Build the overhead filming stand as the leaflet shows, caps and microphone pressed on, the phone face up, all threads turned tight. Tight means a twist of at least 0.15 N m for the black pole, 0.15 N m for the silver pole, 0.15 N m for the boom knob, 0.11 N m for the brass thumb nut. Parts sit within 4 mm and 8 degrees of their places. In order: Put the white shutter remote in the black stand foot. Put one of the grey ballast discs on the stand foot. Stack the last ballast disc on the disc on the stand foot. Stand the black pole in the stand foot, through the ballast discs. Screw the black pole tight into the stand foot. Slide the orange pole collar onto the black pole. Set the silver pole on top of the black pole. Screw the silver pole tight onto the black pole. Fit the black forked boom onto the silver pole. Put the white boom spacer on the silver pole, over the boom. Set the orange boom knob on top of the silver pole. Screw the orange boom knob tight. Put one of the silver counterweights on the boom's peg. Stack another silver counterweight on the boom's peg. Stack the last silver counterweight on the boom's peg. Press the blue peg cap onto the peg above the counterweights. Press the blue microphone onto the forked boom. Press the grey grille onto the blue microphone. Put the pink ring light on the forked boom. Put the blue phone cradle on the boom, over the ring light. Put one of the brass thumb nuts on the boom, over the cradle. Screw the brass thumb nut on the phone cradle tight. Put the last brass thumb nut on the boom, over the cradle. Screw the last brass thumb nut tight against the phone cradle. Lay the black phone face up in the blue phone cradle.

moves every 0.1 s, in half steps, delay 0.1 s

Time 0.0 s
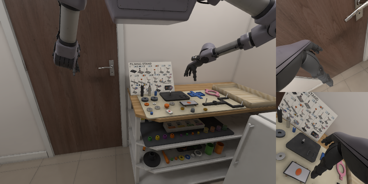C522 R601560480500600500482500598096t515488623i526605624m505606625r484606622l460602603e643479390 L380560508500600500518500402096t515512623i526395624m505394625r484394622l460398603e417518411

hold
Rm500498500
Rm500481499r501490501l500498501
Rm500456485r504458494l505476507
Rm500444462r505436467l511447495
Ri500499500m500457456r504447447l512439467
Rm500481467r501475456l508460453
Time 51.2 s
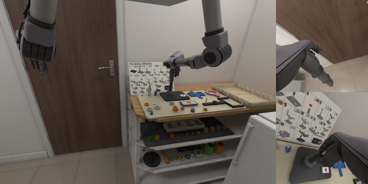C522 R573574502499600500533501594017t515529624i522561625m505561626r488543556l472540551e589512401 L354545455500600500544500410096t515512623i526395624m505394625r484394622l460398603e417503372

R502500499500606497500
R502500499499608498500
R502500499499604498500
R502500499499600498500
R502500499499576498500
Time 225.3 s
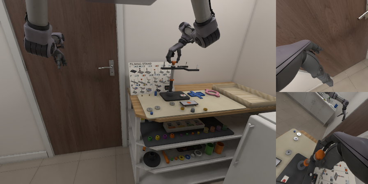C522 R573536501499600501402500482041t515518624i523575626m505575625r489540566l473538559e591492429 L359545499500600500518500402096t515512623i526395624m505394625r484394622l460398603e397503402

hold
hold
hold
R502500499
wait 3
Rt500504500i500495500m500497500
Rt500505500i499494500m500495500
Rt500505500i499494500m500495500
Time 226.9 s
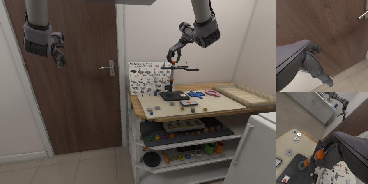C522 R573536501500600500401500483032t515522624i522569625m505569625r489540566l473538559e591492429 L359545499500600500518500402096t515512623i526395624m505394625r484394622l460398603e397503402

R500500503500556500500i499493499r500500497
R498500501500588500500r500500497l500500498
R498500501500606500500l500500498
R498500501502608499500m500495498r500500497l500500498
R498500501502612499500r500500497l500501498
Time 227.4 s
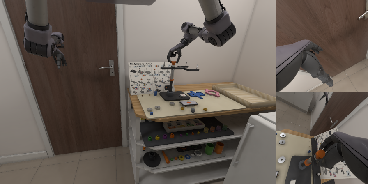C522 R573536501501600499411501546031t515523624i522569626m505569625r489540561l473538555e604489410 L359545499500600500518500402096t515512623i526395624m505394625r484394622l460398603e397503402

R500500503503614500500
R500500503503612500500r500501497l500501498
R500500503503612500500
R501500502502614499500
R503500503500614497500r500501499l500501499
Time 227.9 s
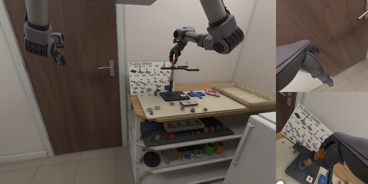C522 R573536501499600500483500598031t514522624i522569626m505569625r488541557l473539552e595499399 L359545499500600500518500402096t515512623i526395624m505394625r484394622l460398603e397503402

R503500503499614498500
R501500502499614498500
R503500500497612497500m500496499r500502499l500501499
R500500500497608497500
R500500500497602497500
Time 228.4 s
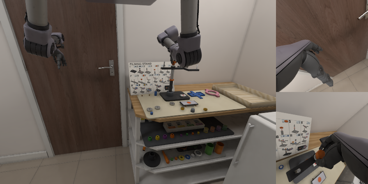C522 R573536502499600501575501566031t515522625i522568626m505569625r488542556l472540551e559514408 L359545499500600500518500402096t515512623i526395624m505394625r484394622l460398603e397503402

R500500500499578498500
R500500500499536498500
R502500499499510498500
hold
hold
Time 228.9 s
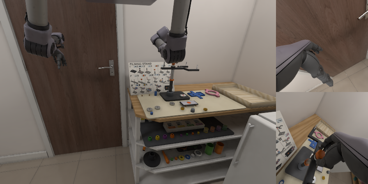C522 R573536502500600500598500517031t514522624i522568626m505569625r488543555l472540551e549513419 L359545499500600500518500402096t515512623i526395624m505394625r484394622l460398603e397503402

Rt501506499i500497499m500498499
R500500500500492500500t499500500i500499500m500500501
R500500500500460500500t500499500i500501500m500501500
R500500500498426501500m500501500
R499500498500404500500t500499500i500501500
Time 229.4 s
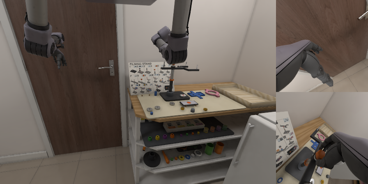C522 R573536502500600499590500543034t514521625i522570626m505570625r488543555l472540551e553514414 L359545499500600500518500402096t515512623i526395624m505394625r484394622l460398603e397503402

R500500500500392500500t500499500i500502500m500502500
R499500498501390502500t500496500i500504500m500504500
R500498500501386502500i500504500
R499498498501386502500
R499498498500388503500t500501500i500503500m500501500r500498505l500499504
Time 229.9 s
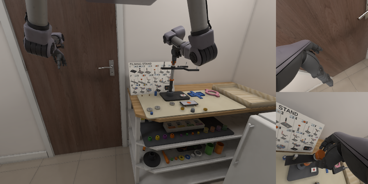C522 R573536502501600500512500599042t514517625i523574626m505574625r488543555l472540551e584507399 L359545499500600500518500402096t515512623i526395624m505394625r484394622l460398603e397503402

R497498497500388503500i500501500r500497506l501497505
R499498498500388503500t501502500r500499506l501498506
R500498500500386503500r500499506l500499505
R501498502498390504500r500499505
R502498499498388504500l500500502
